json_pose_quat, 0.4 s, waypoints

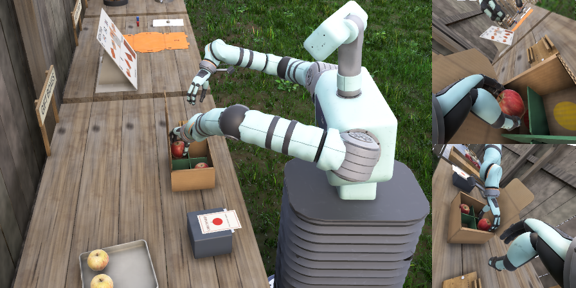R 489 -370 181, 15 21 -97, 55 79 26, 40, tips 13 13 104, 17 66 106, 3 66 105. L 547 -207 80, 16 -14 -98, -63 74 -21, 52, tips 12 -7 104, 17 -72 106, 3 -72 105. Base. Camera 399 1135 1008, 1 -83 -56, -100 -2 1
{"right": {"position": [0.489, -0.370, 0.181], "rotation": [0.040, 0.299, 0.946, 0.123], "gripper": 0.040, "thumb": [0.013, 0.013, 0.104], "index": [0.017, 0.066, 0.106], "middle": [0.003, 0.066, 0.105]}, "left": {"position": [0.547, -0.207, 0.080], "rotation": [0.053, -0.345, 0.932, -0.095], "gripper": 0.052, "thumb": [0.012, -0.007, 0.104], "index": [0.017, -0.072, 0.106], "middle": [0.003, -0.072, 0.105]}, "base": [0.000, 0.000, 0.000]}

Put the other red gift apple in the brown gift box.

{"right": {"thumb": [0.013, 0.013, 0.105]}, "left": {"position": [0.546, -0.208, 0.043], "gripper": 0.037, "thumb": [0.012, -0.013, 0.104], "index": [0.018, -0.069, 0.106], "middle": [0.003, -0.070, 0.105]}}
